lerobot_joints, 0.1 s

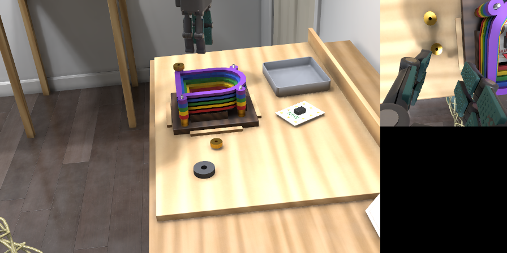R joints 149 3 21 94 -15 -59 70, 759 -63 142, -1 0 -100, -71 -70 0, 46. Torso joints 480. Camera 277 -1131 640, 32 78 -54, 90 -42 -8
{"j1.pos": 148.9, "j2.pos": 2.8, "j3.pos": 20.8, "j4.pos": 93.8, "j5.pos": -14.9, "j6.pos": -58.7, "j7.pos": 70.0, "grip.pos": 41, "t1.pos": 479.6}

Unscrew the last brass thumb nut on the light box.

{"j1.pos": 154.8, "j2.pos": -0.7, "j3.pos": 15.2, "j4.pos": 99.3, "j5.pos": -7.1, "j6.pos": -56.9, "j7.pos": 88.8, "grip.pos": 41, "t1.pos": 480.0}
